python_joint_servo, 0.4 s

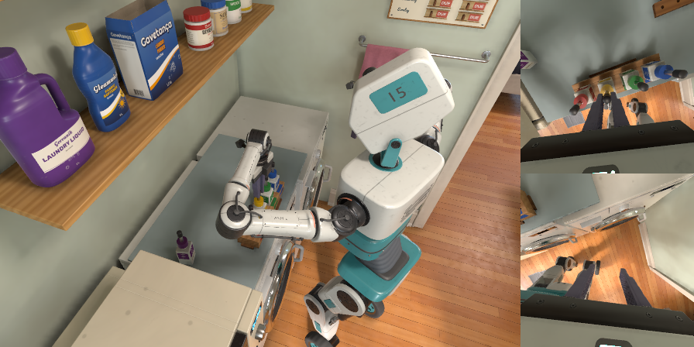R joints 126 67 -97 123 -63 104 -121, 328 -281 239, 0 0 -100, 0 -100 0, 60. L joints 115 57 -97 115 -73 96 -105, 392 246 195, 1 0 -100, 28 -96 0, 18. Torso joints 362. Base. Camera -233 782 1121, 53 -46 -71, -67 -74 -1
right.servo_j([2.192, 1.168, -1.685, 2.151, -1.107, 1.816, -2.118])
right.gripper.move(0.060)
left.servo_j([2.003, 0.997, -1.694, 2.014, -1.266, 1.681, -1.840])
left.gripper.move(0.018)
torso.move(0.362)
base.move(0.000, 0.000, 0.000)

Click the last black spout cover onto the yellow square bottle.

right.servo_j([2.194, 1.163, -1.683, 2.145, -1.104, 1.820, -2.118])
left.servo_j([1.996, 0.998, -1.696, 2.013, -1.262, 1.682, -1.843])
left.gripper.move(0.000)
torso.move(0.361)
